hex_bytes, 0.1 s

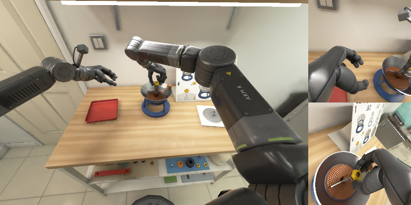R 18 352 546, 0 100 0, 93 0 37, 28, tips 15 23 125, 24 66 126, 6 66 125, -10 40 66, -21 39 59. L -197 307 490, 68 71 18, 25 0 -97, 40, tips 15 -19 124, 24 -74 125, 7 -75 125, -10 -41 66, -21 -39 60. Base. Head -20 41. Camera 550, 1 68 73, 100 -1 0

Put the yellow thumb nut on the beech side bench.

8008008008007FD80CBC88008207F57FB7E77FB80080C7FC80080080080080080080080080080080080093B800800800800800800800800800800800800800800800800800800800800
